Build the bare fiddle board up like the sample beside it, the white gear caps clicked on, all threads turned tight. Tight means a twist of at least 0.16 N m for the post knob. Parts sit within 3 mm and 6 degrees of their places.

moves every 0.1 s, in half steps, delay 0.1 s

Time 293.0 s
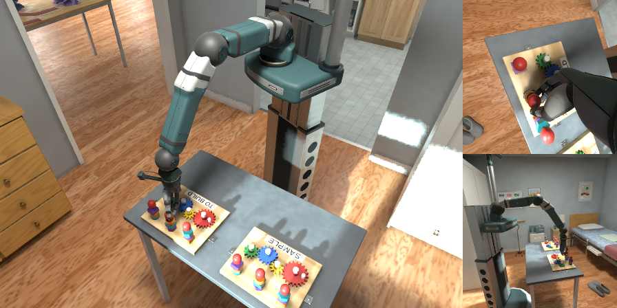C542 R445731424492580441510560579020t511528624i521566626m504559623e486603475

R489492500500478500500t501496500i500504500m500505500
R491482500500482500500t502491500i500510500m500512501
R494468499t504488500i500513499m501516501
R500450500t503492500i500507499m501516500
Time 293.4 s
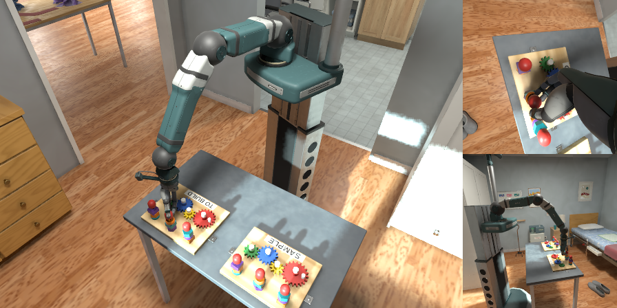C542 R444729425499580440501560580031t511523624i522571626m504566624e485602476

R501434498500496500500t502497500m500508500
R506442492500480500500t501501500i500498500m500501500
R509460484500460500500m500498501
R512482477500436500500m500498501
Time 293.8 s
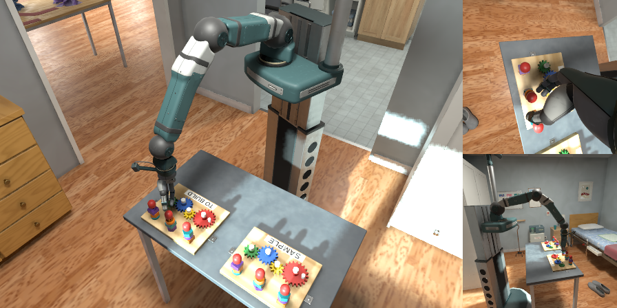C542 R444718424503580440496560580048t514515624i522578625m504579624e486593477

R512496472500416500500
R512506472500404500500
R513510471500400500500
R514512469500400500500
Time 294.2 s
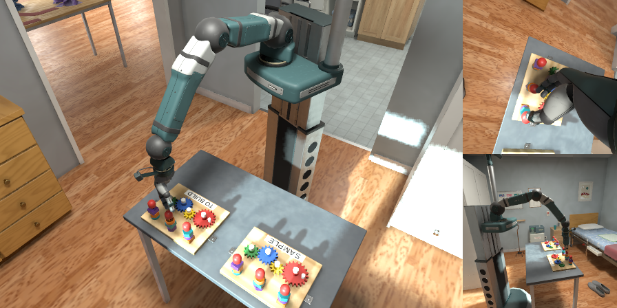C542 R448716419534580451454560566046t515516624i522577625m504577625e487594476

R514514469500400500500
R516518468500400500500
R518522469499406502500
R518528473499424502500
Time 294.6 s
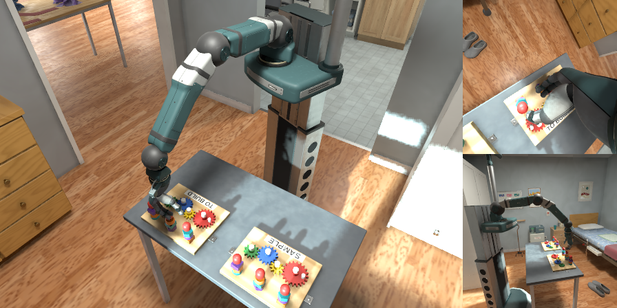C542 R452719414559580486423560519046t515516624i522577625m504577625e488604473

R518534479500446500500
R517536490500472500500
R520532498499488502500
R521526502
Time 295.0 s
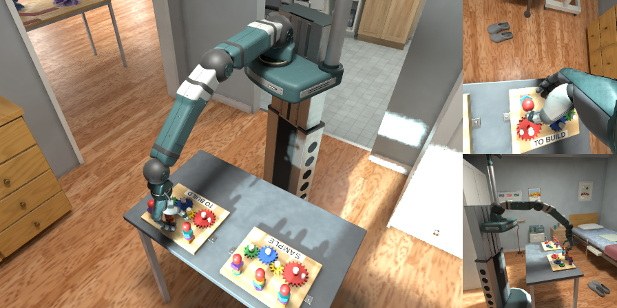C542 R456725411559580511422560486046t515516624i522577625m504577625e490615471

R516520503
R507512503500500500500
hold
hold
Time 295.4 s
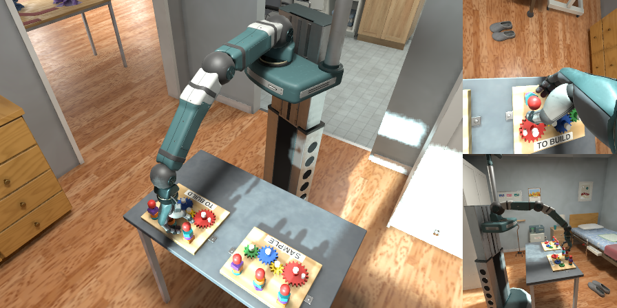C542 R459730411559580512422560484046t515516624i522577625m504577625e491616470

R502500501
Rt500505500i500495500m500495500
R502502501
R502504501i500495500m500495500
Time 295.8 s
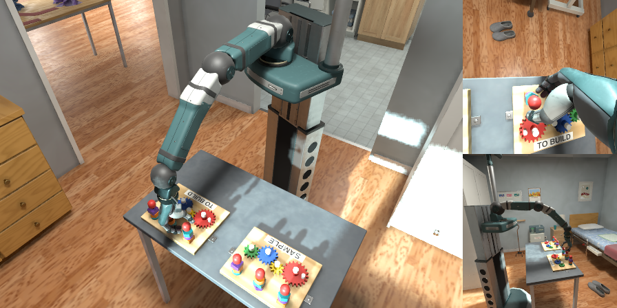C542 R460730411559580512422560484041t515518624i522575625m504575625e491616470

R502504501t500504500i500495500m500495500
R503504499500498500500i500496500m500495500
R502502501t500504500i500496500m500495500
Rt500504500i500496500m500495500
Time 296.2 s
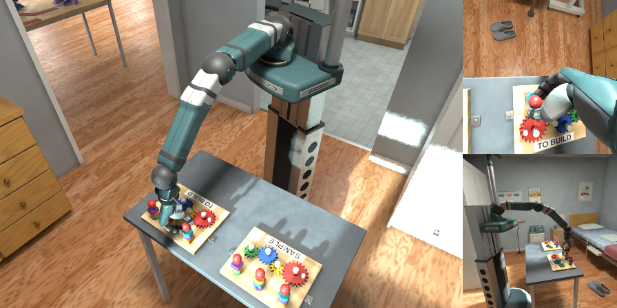C542 R460731411559580512422560483031t515522624i521569625m504569625e491616470

Rt500504500i500496500m500495500
R500500500500502500500t500499500i499500500m500495500
R499500502500512500500t500501500i500499500m500499500
R501500503500524500500t501513497i499492498m500497498
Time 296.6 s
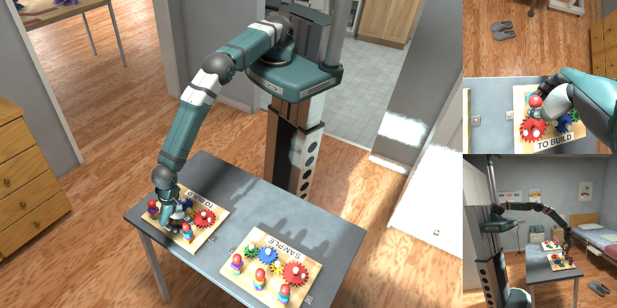C542 R460731411559580512422560484028t515523625i521568626m504564626e491616470

R500498504500534500500t502525493i499485496m500493497
R500500504500542500500t503524493m500493497
R500500504500546500500t504524493i499485495m500492497
R499498506500546500500t506527491i499483494m500491496
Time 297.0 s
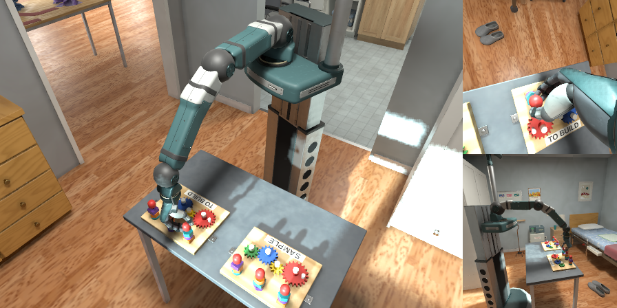C542 R460731411560580496420560505024t512526624i521566625m504564625e491613470

R499498506500546500500t508530489i499481493m500490495
R500498504500544500500t509531489i499481493m501489496
R500498504500528500500t511531489
Ri499480493m501490496
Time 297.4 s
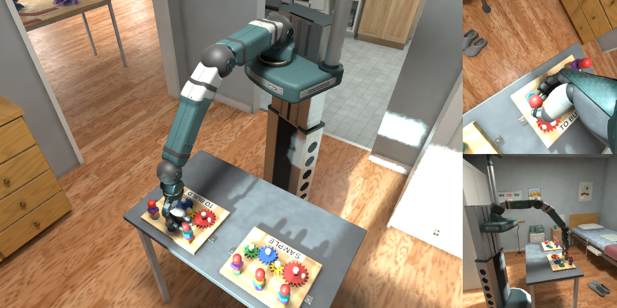C542 R460731412556580477426560529022t509527623i522565625m504564625e491610470

hold
Rt513530489
R498500499501504498500
R498500499501520498500
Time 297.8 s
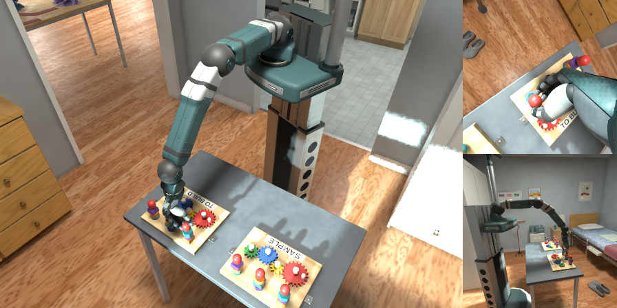C542 R461731412555580477426560531021t510528623i523566625m504562624e491609470

R499500502500536500500t514530489i497479492m501492497
R501500503500542500500
R501500503500542500500t516530488
R500500500500528500500
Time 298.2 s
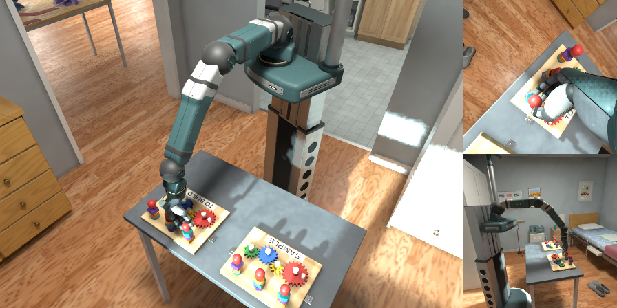C542 R461731412549580464435560547021t508528623i523565625m504562624e491608470

Rt517531488
R496500494m500496498
hold
Rt513523492i498483494m500497499
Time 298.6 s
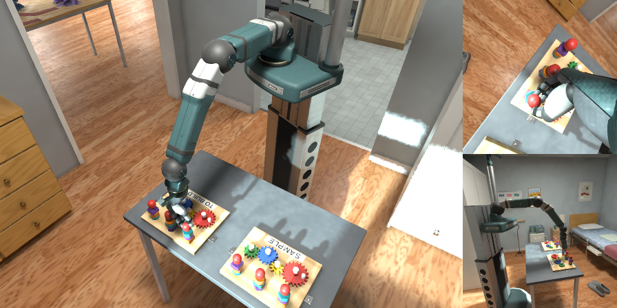C542 R461731413545580461440560552019t510528623i522566625m504559623e491607470

R494500493500498500500t505508499i499494499m500499500
R494498493500494500500t500499500i500501500m500501500
R494496493500484500500t500497500i501503500m500503500
R494494493500474500500t501495500i501505500m500505500
R496486494500470500500t504496500i500505500m501509501
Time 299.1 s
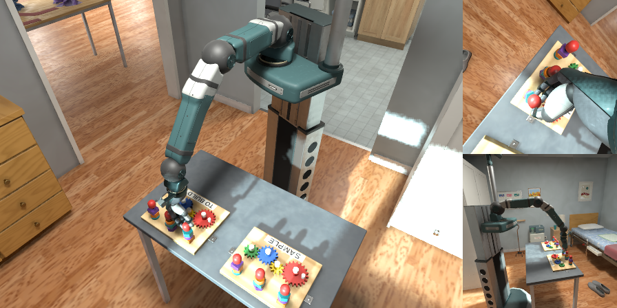C542 R461731413548580463437560549024t509526624i522568626m504561624e491607470

R497480497500466500500t505497500m501510501
R498472495500450500500t504499501i499500500m501509502
R499468493500430500500i499498500m500506501
R499470493500414500500t501501501m500501501
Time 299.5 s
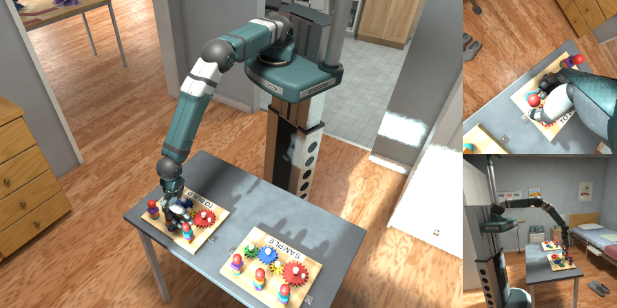C542 R460727412556580477426560531035t514522624i522573626m505572625e491606470

R499476493500412500500t501501500m499497500
R500486496500442500500
R501494498500476500500
hold
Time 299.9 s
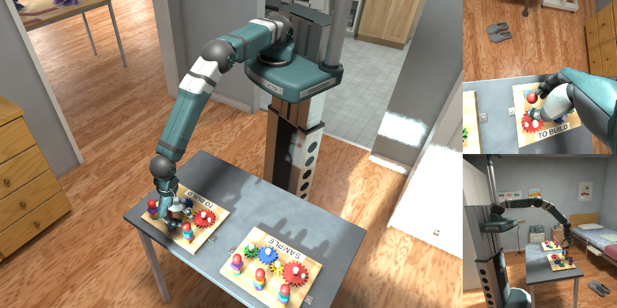C542 R460722412560580510421560488033t515523624i521571626m504572626e491607470

hold
R501488503497500501500t500504500i500494500m500494500
R505480509497496503500
R512482518490486509500t500504500i500493500m500494500
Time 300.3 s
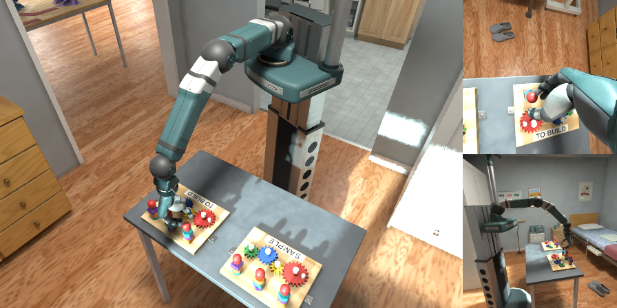C542 R461721412559580511421560485031t515523624i521570626m504570626e491605470

R518494528484476513500t500504500i500493500m500494500
R521504531481468518500t500504500i500494500m500494500
R523512532480466520500t500504500i500493499m500494499
R522516529481464522500t500504500i500493499m500494499
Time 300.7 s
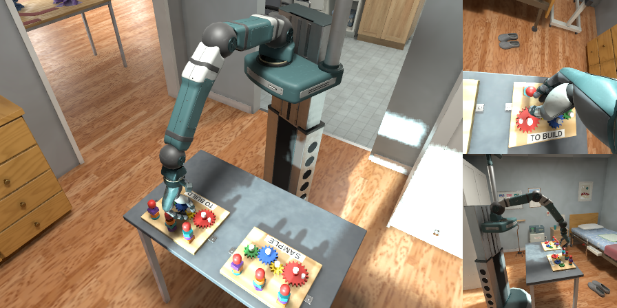C542 R463719417550586511420551467018t515529624i521561626m504562626e493594472

R521518527481464524500t500504500i500494500m500495500
R521520527483464525500t500504500i500496500m500495500
R523522527484466528500t500505500i500495500m500495500
R523522527484466528500t500505500m500495500
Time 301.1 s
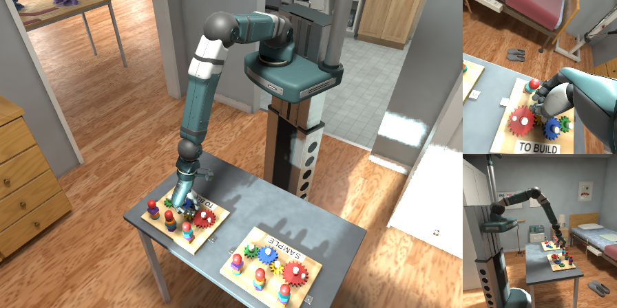C542 R467723423532594509425531441006t515533624i521554626m504555625e494588473

R522524529485468529500t500505500
R523530532487470529500t500505500
R525536533488472528500t500505500
R520538524491482520500t500501500
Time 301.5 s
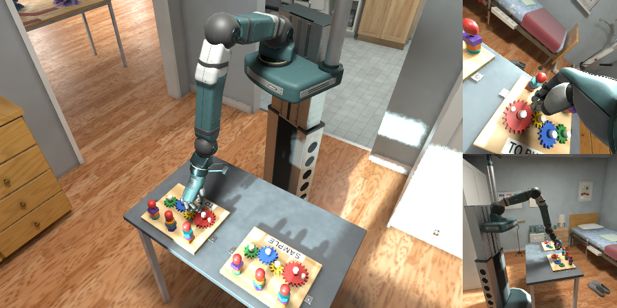C542 R471729429510599504437509422000t515538625i521551626m504551625e495589472

R511536514495490511500t500505498i499496498m500498499
R504530506t501509497i499494498m501497499
R501524503t501511496i499493497m501497498
R500518500t501503499i500497499m501500500
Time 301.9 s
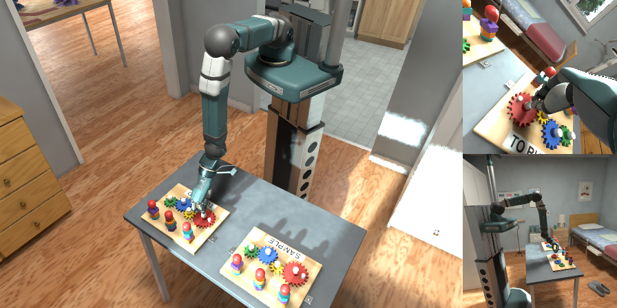C542 R473736433500600500445500417000t515541624i521550625m504549625e494596470

R500514500
R498508499
Rm499500500
hold
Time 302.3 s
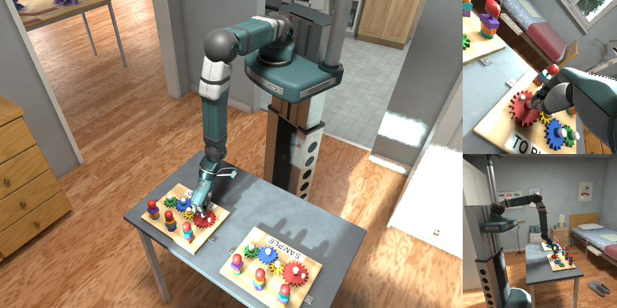C542 R473738432500600500445500417000t515540624i521550625m505549625e494599470

Rt501508498i499496499m500499500
Rt501511496i499494497m500498499
R502508501t501507498i500495498m500498500
R500512500
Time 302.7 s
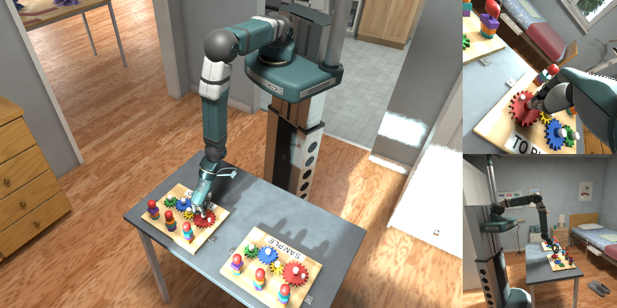C542 R473739432500600500444500417000t514540624i521549625m504548624e494599470

R499522502
R501530503
R501530503
Ri499497499
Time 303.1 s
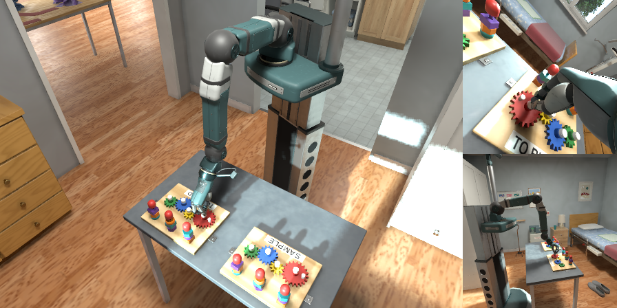C542 R473739432500600499444499417000t514539625i521547624m504546624e494600470

hold
hold
R501510503
R498492504
R486482507500504500500i500498499m500501500
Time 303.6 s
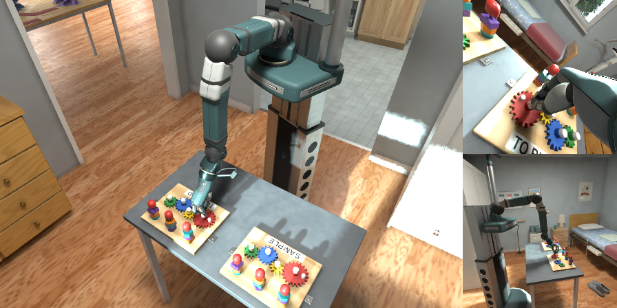C542 R473739432500600500444500417000t514539624i521548625m504547624e494599470

R470476513500508500500t502508498
R453484519500510500500t502509497i499496498
R440496522500512500500t502510497i499494498m500499499
R444508519500512500500
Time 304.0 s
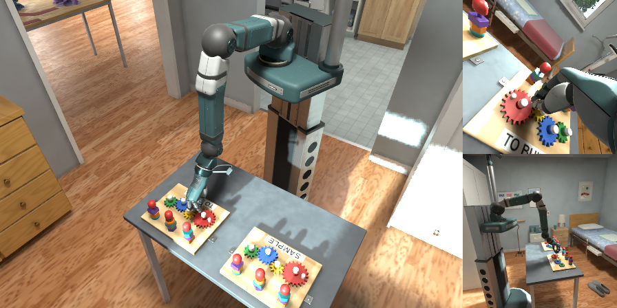C542 R468735435500600500441500419000t515541624i521550625m504549625e491596473

R458516517500510500500t502509497i499493497
R478520510t501507497i499494497
R491522505t501502499i500498499m500501500
R497524501
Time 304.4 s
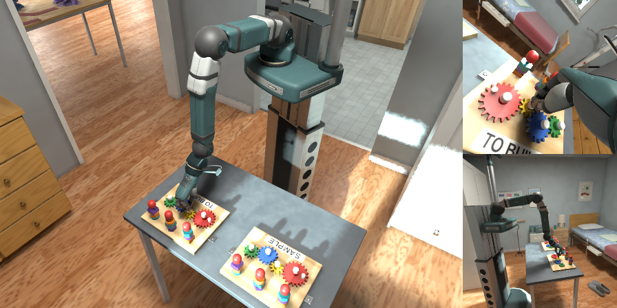C542 R459738438500600500435500424000t514542624i521550625m504549624e486599476

R499530502t502507498i500496499m500499500
R499528502t502507498i499494498m500498500
Ri499494498
hold
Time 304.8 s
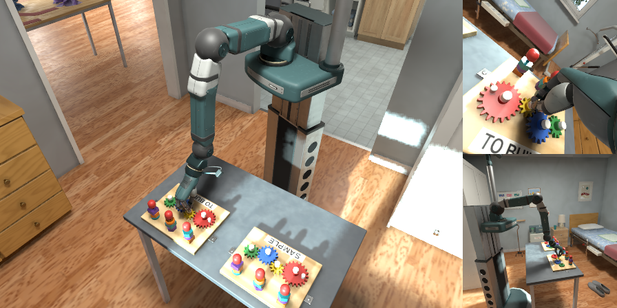C542 R459739437500600500435499424000t514539624i521549625m504548624e486601475

hold
R501508503
R500490504
R495482511500502500500
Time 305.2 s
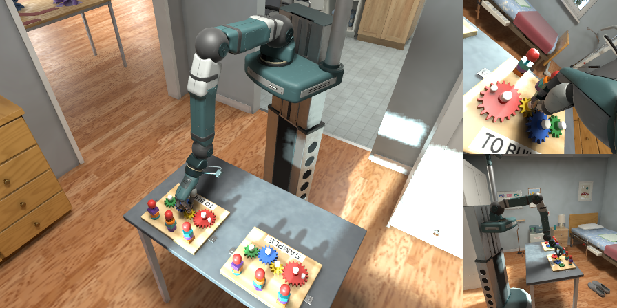C542 R459739438500600500435500424000t514540624i521549625m504547624e486600476

R488478523497506501500t501507498i499497498m500501500
R479484539497510501500t501508497i499496498
R472496549500512500500t502509497i499495498m501500499
R475508543501510498500t502510497m501498499
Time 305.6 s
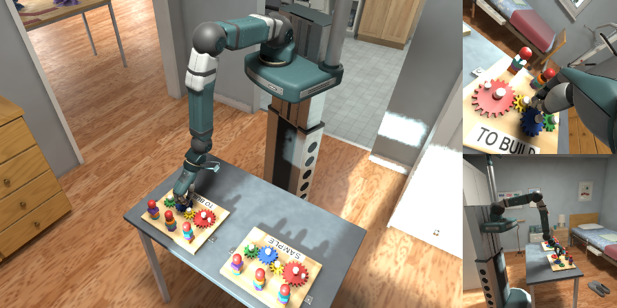C542 R456735442500600499432499426000t514541624i521550625m504549625e484597478

R481516533500508500500i499493497
R489520519
R495522507m500498499
R497524501t501502499i501498499m499500500
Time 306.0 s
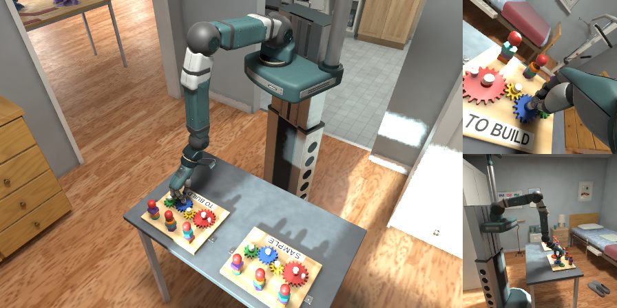C542 R452738449500600500428500431000t514542624i520550625m505549625e480599481

R499530502t502507498i500496499m500499500
R500530500t502510497i500494498m500498499
R500530500
hold
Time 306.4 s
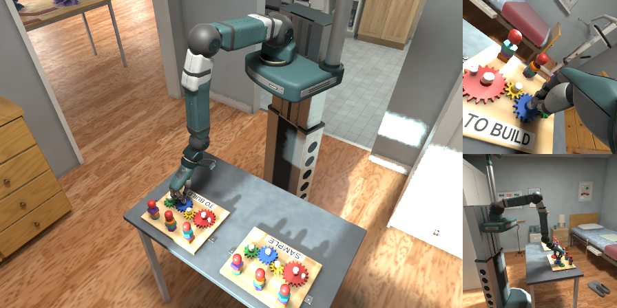C542 R452739449499600499428499431000t514541624i521548625m504548624e480600481

hold
R500536500
R500540500t502509497m500497499
Rt502508497i499497499m500499500
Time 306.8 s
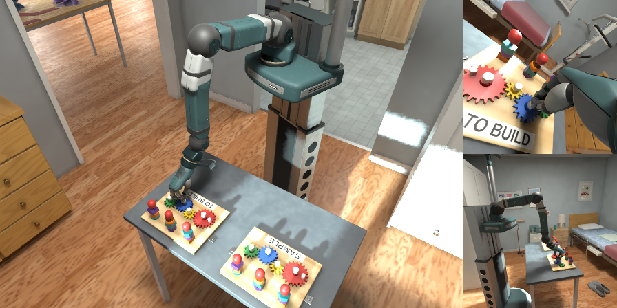C542 R452739449499600499428499431000t514539625i521547624m504548624e480600481

Rt502511497i499497499
Rt503512496m500499500
Rt503513496i500496498
R502534505
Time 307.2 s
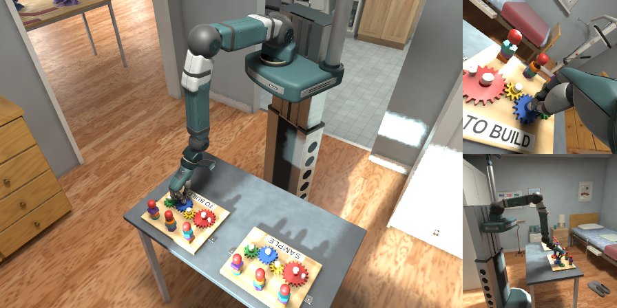C542 R452739448499600499428499431000t513537625i520545624m504546623e480600481

R502514505
R502492505
R489482506501502498500t502513496
R473476508500506500500t502509497i499498499m500501500
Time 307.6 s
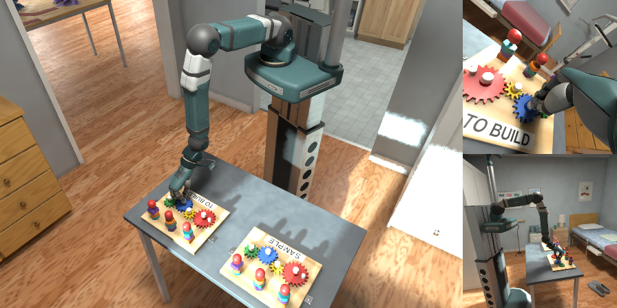C542 R452739449500600500428500431000t514540624i521547624m504547624e480599481

R455484513500508500500t502510497i499497498
R443496516500510500500t502511497i499495498m500500499
R448508514500510500500
R462516512500506500500
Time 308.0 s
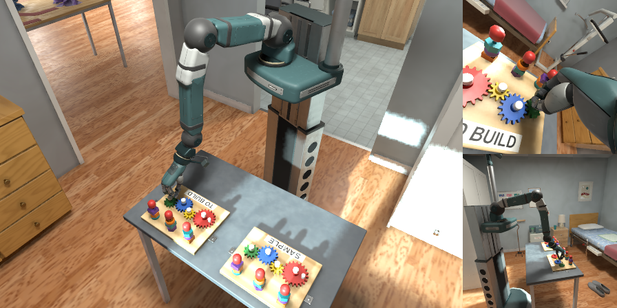C542 R444735451500600500424500435000t514541624i521549625m504549625e477597485

R479520508500504500500
R492522503t502505498i499496498m501499500
R499526502t502502499i499498499m501500500
R499530502t502504498i499495498m500498500
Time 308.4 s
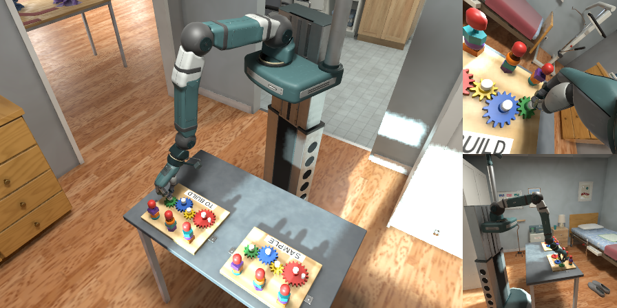C542 R438738453500600500422500437000t514542624i521549625m504549624e475600487

R501530503t502506498m500499500
R501528503m500498500
hold
hold
R503506503t502504499i500502501m500504502
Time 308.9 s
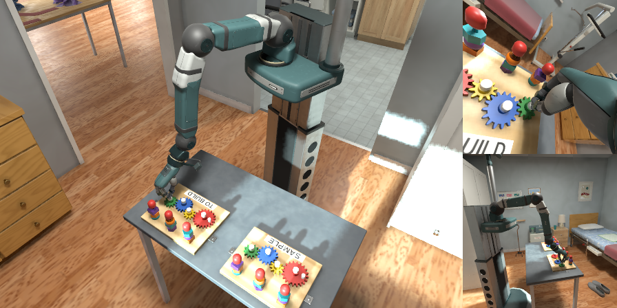C542 R438739452500600499422499437000t513538625i521547624m504547624e475602487

R503488503t501483503i502525505m499527506
R501476503t501459501i501548502m499550503
R501466503t501451498i500548499m500550500
R505458509t501464496i499534496
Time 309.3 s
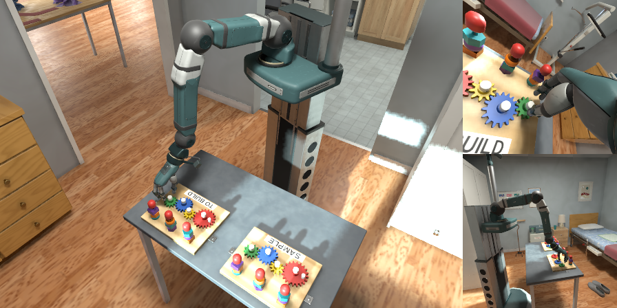C542 R438736453500600500422500438051t515515627i522580629m503582630e475599487

R508454517500502500500i499517496m501516496
R516454538500504500500m500507498
R526458561500508500500
R534462578500510500500
